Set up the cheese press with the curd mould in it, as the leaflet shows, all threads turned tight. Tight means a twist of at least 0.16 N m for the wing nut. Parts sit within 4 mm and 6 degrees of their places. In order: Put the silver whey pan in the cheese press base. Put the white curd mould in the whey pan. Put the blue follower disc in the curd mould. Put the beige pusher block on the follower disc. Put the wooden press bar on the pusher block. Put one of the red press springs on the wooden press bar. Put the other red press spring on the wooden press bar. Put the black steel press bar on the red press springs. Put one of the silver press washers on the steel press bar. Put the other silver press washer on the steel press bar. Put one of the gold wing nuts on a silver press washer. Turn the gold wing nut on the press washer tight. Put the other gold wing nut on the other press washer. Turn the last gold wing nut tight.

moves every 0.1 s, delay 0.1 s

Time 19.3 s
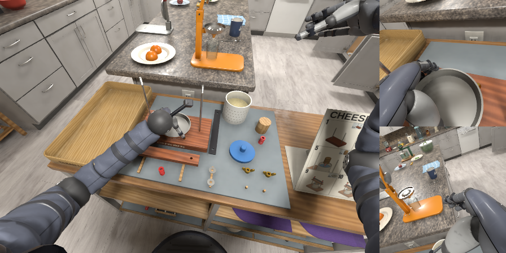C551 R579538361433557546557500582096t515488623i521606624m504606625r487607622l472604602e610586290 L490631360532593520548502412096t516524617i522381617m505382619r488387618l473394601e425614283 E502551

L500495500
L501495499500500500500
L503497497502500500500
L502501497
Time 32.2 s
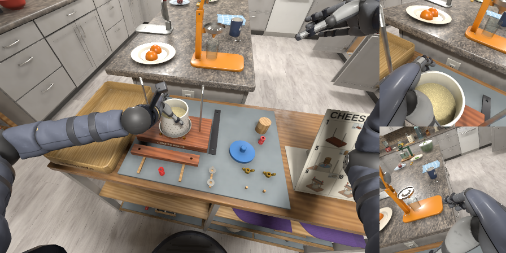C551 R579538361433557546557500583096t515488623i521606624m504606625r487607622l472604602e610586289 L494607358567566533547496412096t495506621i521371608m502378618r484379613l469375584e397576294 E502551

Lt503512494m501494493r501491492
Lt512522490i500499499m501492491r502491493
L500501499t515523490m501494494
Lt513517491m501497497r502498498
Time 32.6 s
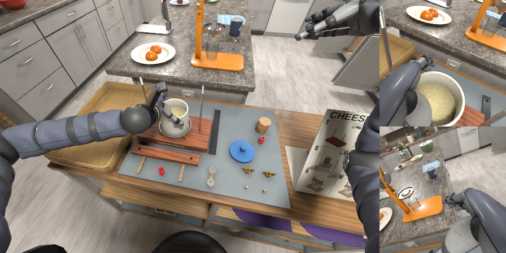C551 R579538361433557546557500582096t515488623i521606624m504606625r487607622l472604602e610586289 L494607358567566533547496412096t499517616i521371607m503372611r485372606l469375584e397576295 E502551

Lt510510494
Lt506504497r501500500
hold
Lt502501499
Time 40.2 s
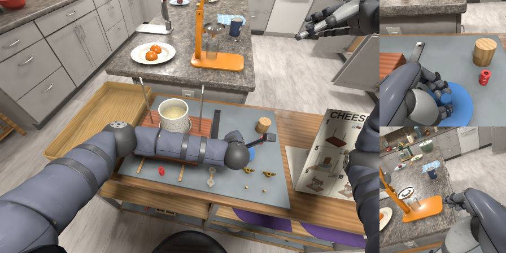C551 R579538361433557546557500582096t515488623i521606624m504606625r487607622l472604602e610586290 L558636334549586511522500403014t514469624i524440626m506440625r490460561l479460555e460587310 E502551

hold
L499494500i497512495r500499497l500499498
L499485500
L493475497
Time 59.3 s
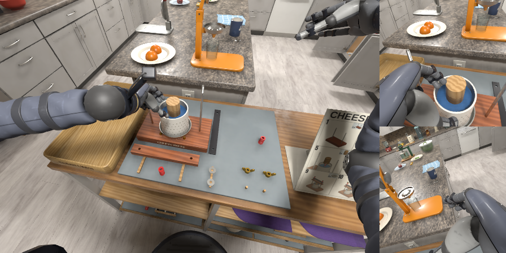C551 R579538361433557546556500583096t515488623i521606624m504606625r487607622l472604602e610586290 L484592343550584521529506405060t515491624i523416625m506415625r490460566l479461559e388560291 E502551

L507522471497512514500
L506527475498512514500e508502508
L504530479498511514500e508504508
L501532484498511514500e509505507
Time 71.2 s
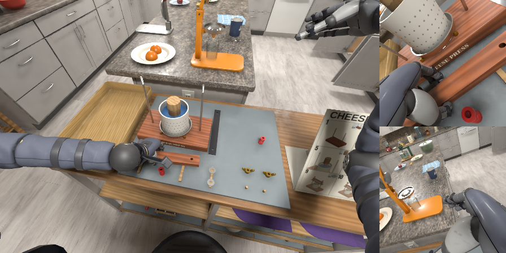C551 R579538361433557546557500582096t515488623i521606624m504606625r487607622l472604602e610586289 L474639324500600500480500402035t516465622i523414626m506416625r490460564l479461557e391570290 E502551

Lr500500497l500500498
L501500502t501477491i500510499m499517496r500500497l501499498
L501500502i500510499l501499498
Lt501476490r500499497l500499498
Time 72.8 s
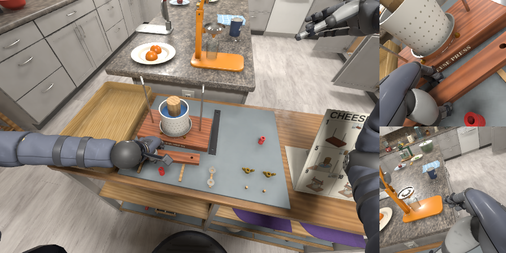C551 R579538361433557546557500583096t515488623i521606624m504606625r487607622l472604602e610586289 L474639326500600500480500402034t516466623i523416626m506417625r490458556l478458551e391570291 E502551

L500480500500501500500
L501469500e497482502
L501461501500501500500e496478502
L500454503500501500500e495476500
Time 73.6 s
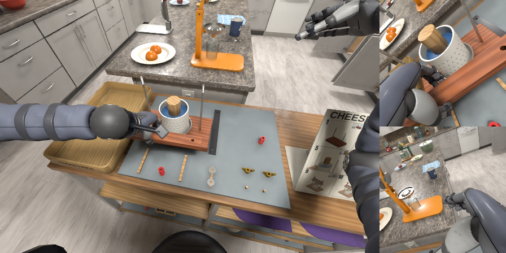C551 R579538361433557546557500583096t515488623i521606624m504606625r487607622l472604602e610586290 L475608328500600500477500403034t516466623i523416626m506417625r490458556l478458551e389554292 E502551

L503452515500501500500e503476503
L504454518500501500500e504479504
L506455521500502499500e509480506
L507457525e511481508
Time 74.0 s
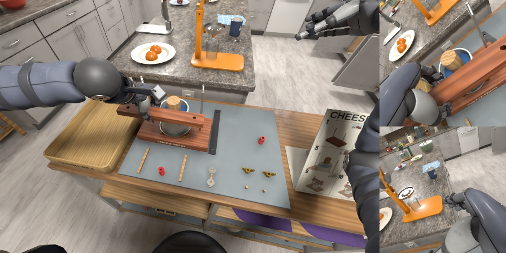C551 R579538361433557546557500582096t515488623i521606624m504606625r487607622l472604602e610586290 L476587335500600500475500403034t516466623i523416626m506417625r490458556l478458551e390544293 E502551

L507459529500501500500e514481510
L509464533501501500500
L511471537501501500500
L512481538
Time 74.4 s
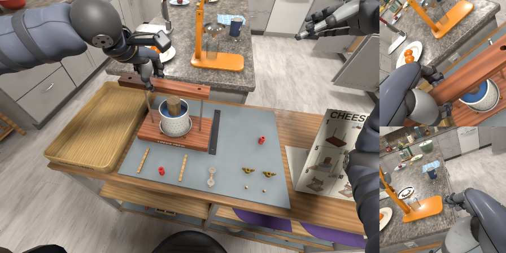C551 R578538361433557546557500582096t515488623i521606624m504606625r487607622l472604602e610586290 L480570349500600500473501404034t516466623i523416626m506417625r490458556l478458551e396536297 E502551

L511491536500501500500
L508502526501501499500
L505509514
L501508505
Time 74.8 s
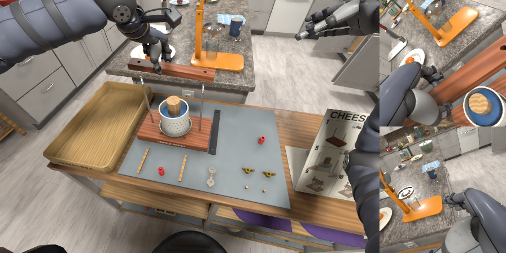C551 R578538361433557546557500582096t515488623i521606624m504606625r487607622l472604602e609586289 L484568362500600500472500404034t516466623i523416626m506417625r490458556l478458551e404535303 E502551

hold
hold
hold
L499502496500500499500
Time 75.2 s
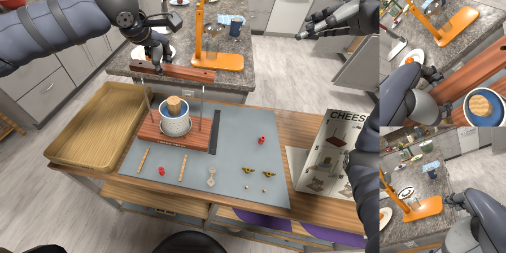C551 R579538361433557546557500582096t515488623i521606624m504606625r487607622l472604602e610586290 L484569363501600501472501404034t516466623i523416626m506417625r490458556l478458551e405536304 E502551

L498505491
L497506490500499498500e493500495
L497506490499499498500
L498505494
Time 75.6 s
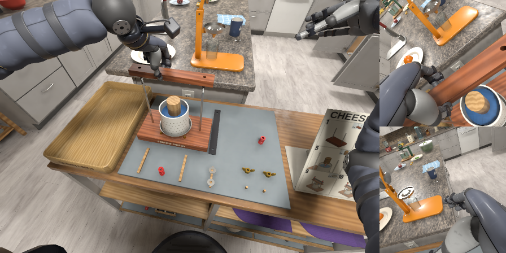C551 R579538361433557546556500583096t515488623i521606624m504606625r487607622l472604602e610586290 L483572360503600501473502404034t516466623i523416626m506417625r490458556l478458551e403537303 E502551

L499504498500500499500
L500503500
L500503500
L500504500
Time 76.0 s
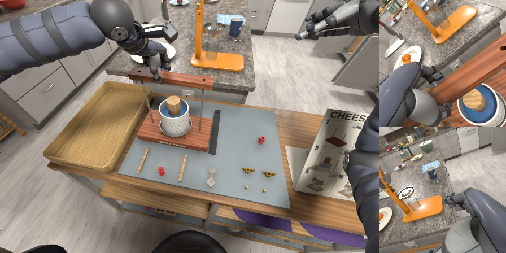C551 R579538361433557546557500583096t515488623i521606624m504606625r487607622l472604602e610586289 L483574359504600501473501404034t516466623i523416626m506417625r490458556l478458551e401538302 E502551

L500504499
hold
L500501500
hold
L500500500
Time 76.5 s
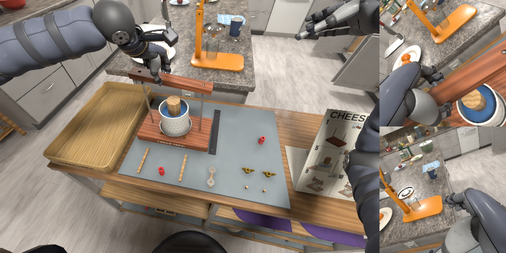C551 R579538361433557546557500583096t515488623i521606624m504606625r487607622l472604602e610586290 L483575359504600501473502404034t515466623i523416626m506417625r490458556l478458551e401538302 E502551

hold
L500501500
hold
L500501499
L500501499
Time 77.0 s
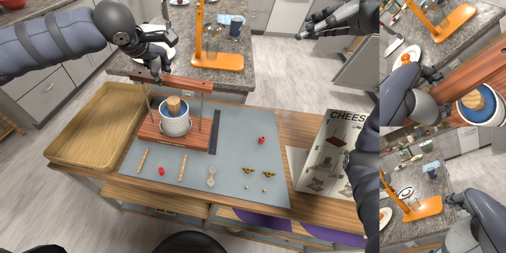C551 R579538361433557546557500583096t515488623i521606624m504606625r487607622l472604602e610586290 L483576359504600501473501404034t515466623i523416626m506417625r490458556l478458551e401539302 E502551

L500501500
hold
hold
L500505499
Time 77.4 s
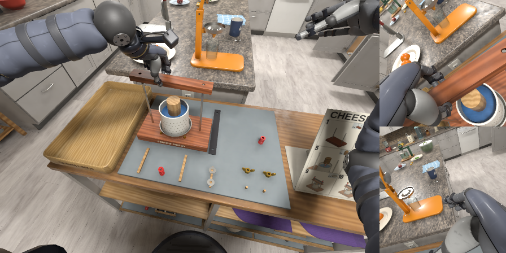C551 R579538361433557546557500583096t515488623i521606624m504606625r487607622l472604602e610586290 L483576359504600501473502404034t515466623i523416626m506417625r490458556l478458551e401539302 E502551

L500512499500500499500
L499517500
L499519500500500498500
L499520499
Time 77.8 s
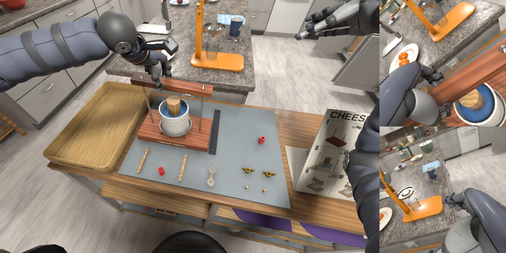C551 R579538361433557546557500583096t515488623i521606624m504606625r487607622l472604602e610586290 L483581359504600500473502404034t515466623i523416626m506417625r490458556l478458551e400541302 E502551

L499520499500500498500
L500519499499500498500
L500517499499500498500
L500513499e497504498
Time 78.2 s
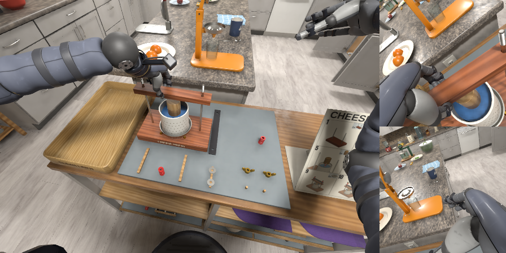C551 R579538361433557546557500583096t515488623i521606624m504606625r487607622l472604602e610586289 L483590359507600500473502404034t515466623i523416626m506417625r490458556l478458551e399546301 E502551

L500509499500500499500
L500504499t501476490i499510499m501517496r500499499l500500499
hold
hold
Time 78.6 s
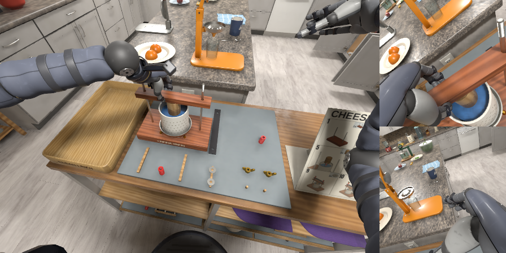C551 R578537361433557546556500583096t515488623i521606624m504606625r487607622l472604602e610585290 L483593359509600499473502404034t515466623i523416626m506417625r490458556l478458551e398547301 E502551

L500500499t501482494i499508500m500513498
Lt500494498i500503500m500505499
Lt500501500i500499500m500499500
Lt500502500i500498500m500498500
Lt500503500i500497500m500497500
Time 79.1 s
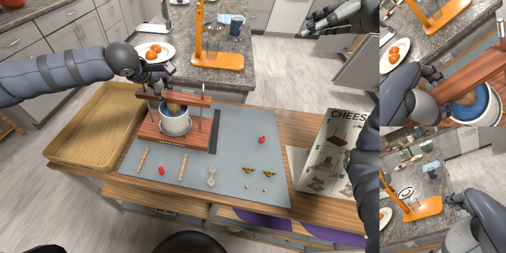C551 R579537361433557546557500583096t515488623i521606624m504606625r487607622l472604602e610585290 L483593359509600499473502404036t515467623i523415626m507416625r490457555l478458551e398547301 E502551

L499500500t500504500i500496500m500497500
Lt500523501i500488500m500488500r500501502l500501503
Lt500526502r500502506
Lt500522501i500495499m500494500r500502505l501502506
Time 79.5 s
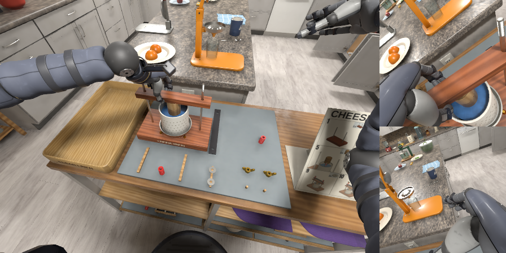C551 R579537361433557546557500583096t515488623i521606624m504606625r487607622l472604602e610585290 L483593359509600499473502404050t515474623i523408626m507410625r490457556l478459551e398547301 E502551

Lt500511500i500502500m500502500r500501507l501501503
Lt500505500i501505500m500505501
Li501506500m500505500r500501504l500500502
Lt500501500r500500502
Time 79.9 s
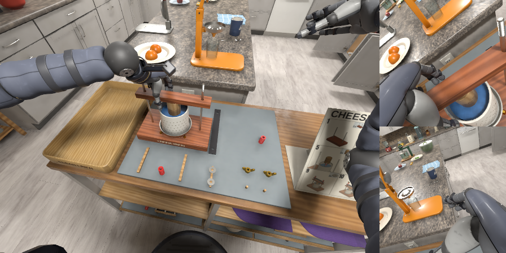C551 R579537361433557546557500583096t515488623i521606624m504606625r487607622l472604602e610585290 L483593359509600499473502404076t515496625i523405626m507406625r490459564l479460556e398547301 E502551

Li500502500
Lr500500501l500500502
L500499500t500498500i500504500m500504500
L500492501t500489500i500511500m500512500l501500502
L500483501500499499500i500511500m500512500
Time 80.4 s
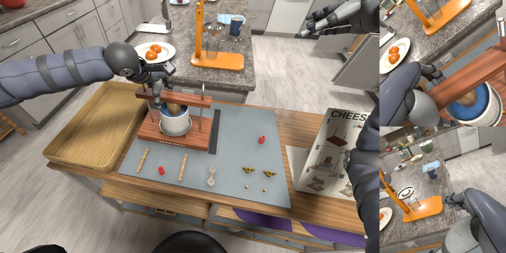C551 R579537361433557546557500583096t515488623i521606624m504606625r487607622l472604602e610585290 L483593359509600499473502404072t515497625i524410626m507410625r490460566l478461559e398547301 E502551

L497476494500498495500t500490500i500510500m500510500
L493475483499497491500t500501500i499500500m500501500
L488486469498497488500t500489498i499506499m500506499r500500498l500500498
L485502460497496486500t500499500i500503500m500502500r499500500l500501500e466507466
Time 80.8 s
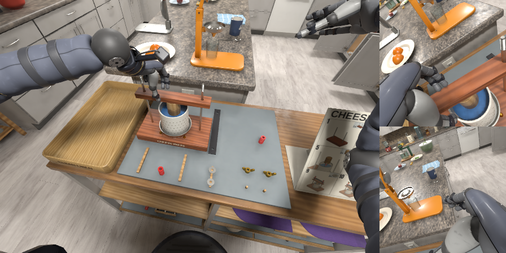C551 R578538361432557546556500583096t515488623i521606624m504606625r487607622l472604602e609585290 L482584356516599499476503403050t515486625i524421626m507422625r490460566l479461560e394545297 E502551

L484518460497496486500t500497500
L485529465497496486500t500492499i500505499m500505499r500500499l500500499
L487537470497496487500t500499500i500499500m500499500r501500500l500499500
L489540473497496487500t500501500i500499500m500499500
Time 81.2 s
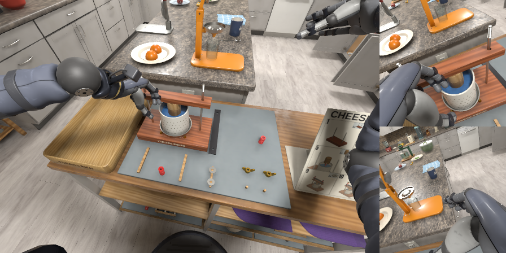C551 R579538361432557546556500583096t515488623i521606624m504606625r487607622l472604602e610585290 L476591339536593497483504402042t515481624i524425625m507425625r490460566l479461559e381551282 E502551

L490542475497496487500m500497501r500500501l500500501
L490542476497496487500
L491542476498496488500
L492541475498496489500
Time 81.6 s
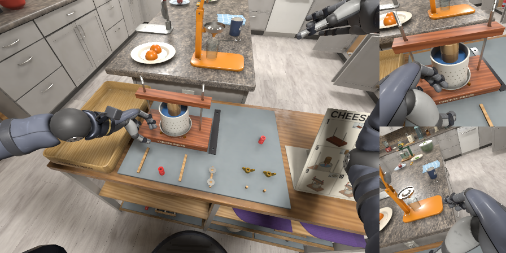C551 R579538361432557546556500583096t515488623i521606624m504606625r487607622l472604602e610585290 L472608328554584497490503401043t515482624i524424625m507424625r490460566l478461559e373559266 E502551

L493537474498497490500
L494532475498497491500
L496523479498498493500
L497515483499499495500
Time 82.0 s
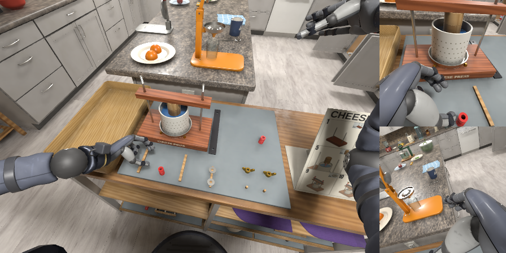C551 R579538361432557546556500583096t515488623i521606624m504606625r487607622l472604602e610585290 L470624317567574497495501400044t515482624i524424625m507423625r490460566l478461559e370563255 E502551

L499507491500499497500
L499502497
L500500500
hold
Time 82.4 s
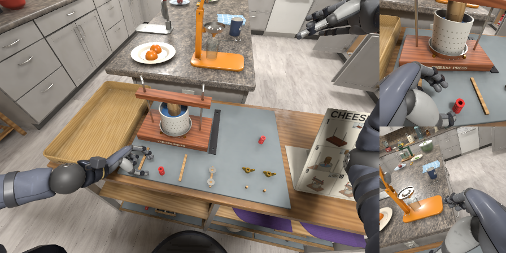C551 R579538361433557546557500583096t515488623i521606624m504606625r487607622l472604602e610585290 L469628312571571498497500400044t515482624i524424625m507423625r490460566l478461559e370564252 E502551

L501501500t500495500i500504500m500504500
L505505500i500502500m500502500
L509509500t501485497i499507499m500507498r500499498l501500498
L513513500t500497500i500501500m500502500r500499500l501500500
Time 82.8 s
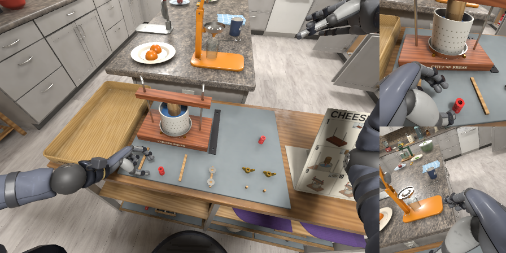C551 R579538361433557546557500582096t515488623i521606624m504606625r487607622l472604602e610585290 L470629312571571498496500400038t515479624i524427625m507426625r490460566l478461559e370565253 E502551

L514514500t501490498i500506499m500506499r500500498l500500499
L514514499t499506501i501499500m500500501r500500501l500500501e507514512
L512512499e507512510
L509509499i500498501m500498501
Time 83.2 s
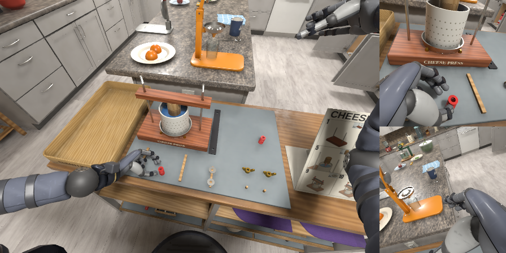C551 R579538361433557546557500582096t515488623i521606624m504606625r487607622l472604602e610586290 L476635312571571498496500400025t516471623i524431625m507431625r490460565l479461559e373572257 E502551

L506507499
L503503500
hold
L500500500
